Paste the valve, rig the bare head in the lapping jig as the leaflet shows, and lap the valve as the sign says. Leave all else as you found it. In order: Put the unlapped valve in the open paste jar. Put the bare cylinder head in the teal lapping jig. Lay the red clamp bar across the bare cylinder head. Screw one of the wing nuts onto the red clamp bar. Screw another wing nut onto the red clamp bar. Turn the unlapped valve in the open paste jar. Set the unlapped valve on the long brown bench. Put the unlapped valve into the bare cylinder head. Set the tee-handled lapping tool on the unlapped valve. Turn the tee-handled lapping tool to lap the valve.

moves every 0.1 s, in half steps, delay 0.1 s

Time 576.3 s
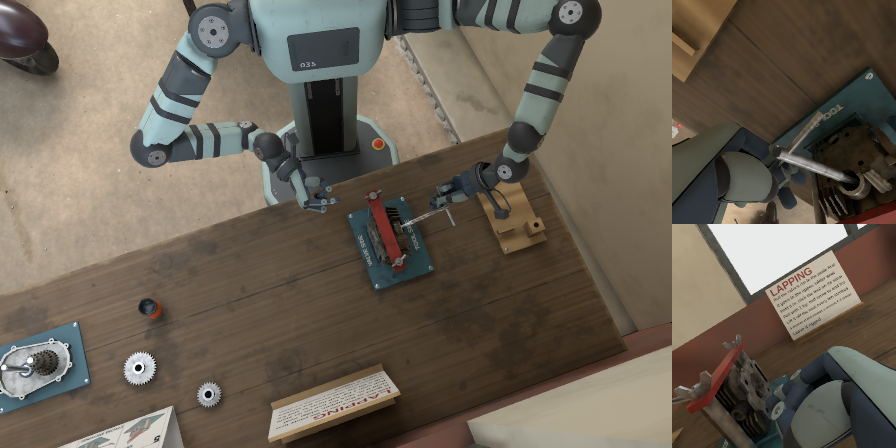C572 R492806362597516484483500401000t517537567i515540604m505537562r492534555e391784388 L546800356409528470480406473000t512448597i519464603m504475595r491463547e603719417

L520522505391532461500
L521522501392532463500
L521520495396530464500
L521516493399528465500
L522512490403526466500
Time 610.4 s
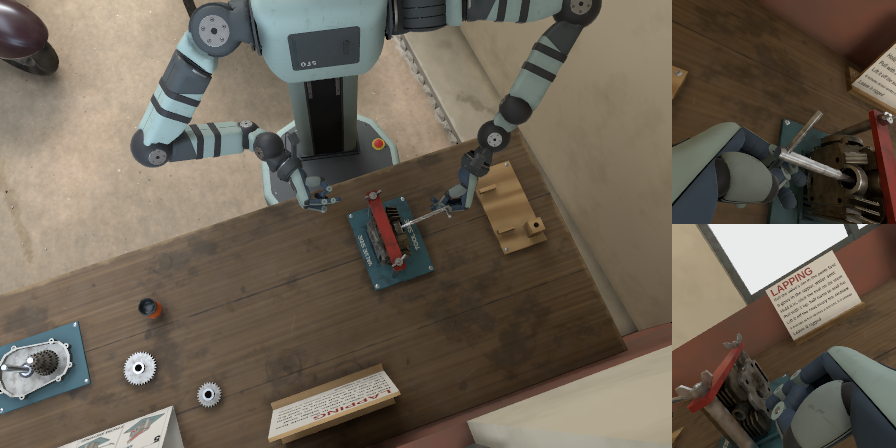C572 R492806363597517483483500401000t517537567i515540604m505537562r492534555e391784387 L548805355409529471460452578000t513448597i518464603m504475595r491463546e613740437

L521504486406526470500
L519498487399528467500
L516492488400528469500
L507494494434518481500
L500496498472506495500
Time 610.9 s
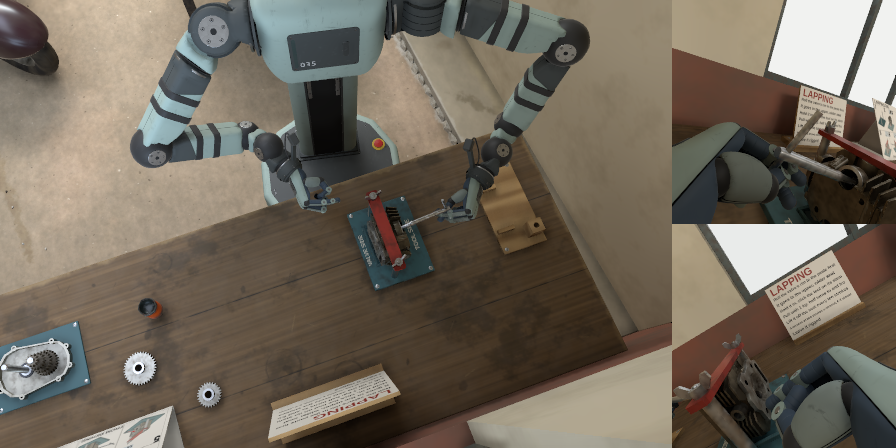C572 R492806362597517483483500401000t517537567i515540604m505537562r492534555e391784387 L550805350410530470481536592000t513448597i518464603m504475595r491463546e608752420

L492498500
L487500499
hold
hold
hold
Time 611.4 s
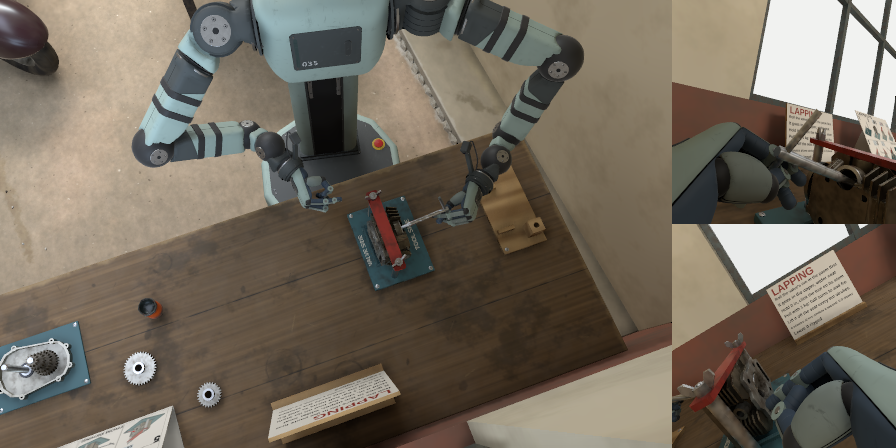C572 R493806363597517484483500401000t517537567i515540604m505537562r492534555e391784387 L549806350410529468482541589000t513448597i518464603m504475595r491463546e608753418

hold
L503494505
L510492508
L514492507
L512492507505498505500
